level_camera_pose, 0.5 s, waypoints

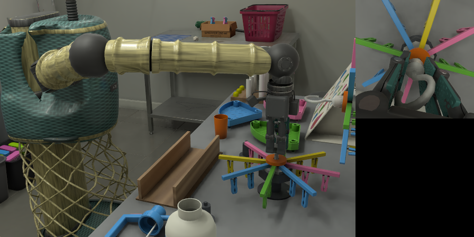R 248 471 990, 0 100 -1, 41 1 91, 27. Camera 615, -2 36 93, 100 5 0
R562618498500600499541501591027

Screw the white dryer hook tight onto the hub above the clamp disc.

R562619499500600499535501594000
